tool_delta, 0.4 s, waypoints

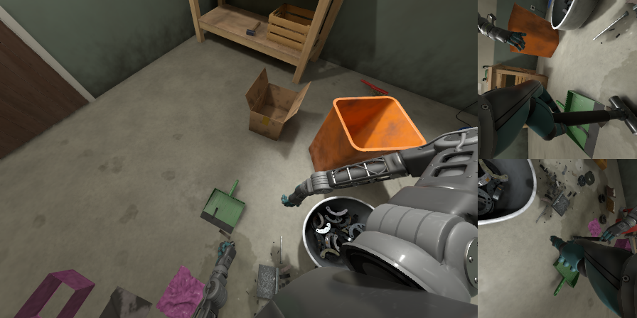R 263 810 227, -18 80 58, -38 49 -79, 0, tips 65 96 80, 23 80 104, 5 84 111, -13 79 106. L -77 918 -26, -40 78 48, -77 0 -64, 12, tips 16 -26 124, 16 -61 127, 7 -45 63, -11 -43 55. Base. Head -38 63. Camera 1153, 0 89 45, 100 0 0

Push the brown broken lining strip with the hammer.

R499499500i500500500m500500500r500500500 L498503502500500501488t500462484i510549468m500500500r500501501 B500500500 E504500
